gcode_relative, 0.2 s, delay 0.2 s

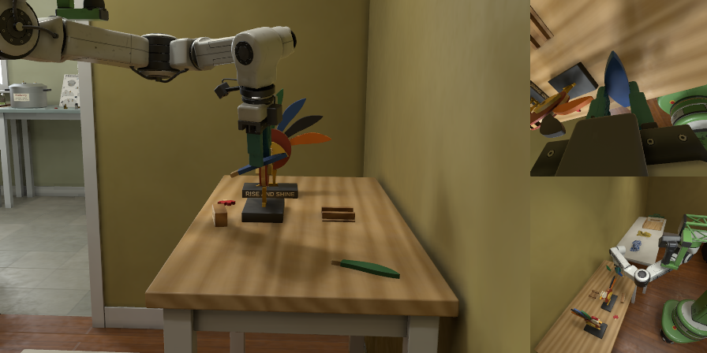R 802 126 987, 2 24 -97, -32 -92 -24, 31. Base. Camera 886 -1056 1175, -6 98 -19, 100 6 0

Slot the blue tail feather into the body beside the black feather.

G91 G1 X-17.0 Y15.1 Z20.6 A1.8 B-7.8 C-1.4 S0.0
